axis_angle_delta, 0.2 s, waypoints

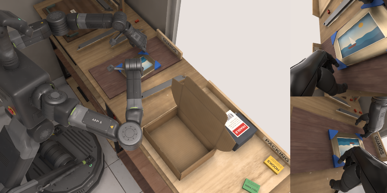R 416 -293 46, -13 -12 -98, 75 63 -18, 32, tips 15 13 124, 15 77 124, 6 43 74, -10 40 66, -21 39 60. L 614 -161 46, 32 22 -92, -18 97 17, 33, tips 15 -13 124, 13 -78 125, 6 -43 75, -10 -40 66, -22 -39 59. Base. Camera -170 -875 1158, 42 36 -83, 65 -76 0

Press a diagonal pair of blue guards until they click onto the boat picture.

right position: -0.3 -0.1 -1.7; rotation: -0.46 0.88 0.05 2.0; gripper: 3.8; thumb: 0.0 0.0 0.0; index: 0.0 1.1 0.1; middle: 0.0 0.0 0.0; ring: 0.0 0.0 0.0; little: 0.0 0.0 0.0
left position: -0.2 0.2 -1.6; rotation: 0.82 0.57 -0.09 2.3; gripper: 3.7; thumb: 0.0 0.0 0.0; index: 0.4 -0.8 0.2; middle: 0.0 0.0 0.0; ring: 0.0 0.0 -0.1; little: 0.1 0.0 0.0
base: 0.0 0.0 0.0
